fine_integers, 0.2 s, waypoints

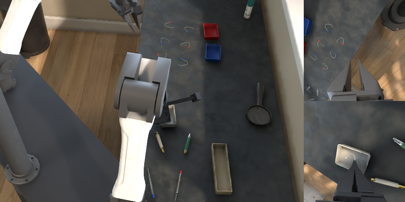R 402 -74 23, 24 25 -94, -45 -82 -34, 0. L 514 211 142, 16 -16 -97, -97 17 -18, 18. Camera -142 -572 1015, 43 45 -78, 75 -66 4
40189,-7360,2263,-27234,7235,-2454,0,51399,21076,14226,-19807,23922,-3544,1768

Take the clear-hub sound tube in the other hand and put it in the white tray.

40093,-7490,2169,-27280,7246,-2461,0,51469,21074,14187,-19830,23930,-3543,1768
